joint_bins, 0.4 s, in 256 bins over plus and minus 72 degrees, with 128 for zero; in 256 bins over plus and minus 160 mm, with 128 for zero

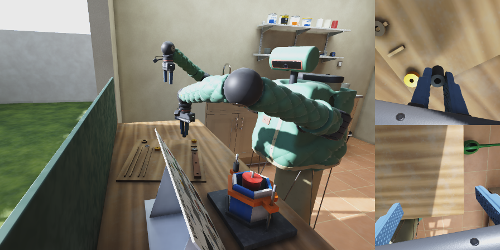R joints 132 80 -101 110 -72 116 -146, 568 -558 1174, 0 0 -100, 0 -100 0, 110. L joints 110 8 -102 107 106 -76 122, 580 -215 931, 0 0 -100, 45 -89 0, 19. Torso joints 530. Camera 991 786 1344, -37 -87 -32, -92 38 3

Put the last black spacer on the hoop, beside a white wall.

128 128 128 128 128 128 128 255 130 133 128 132 129 128 127 0 127
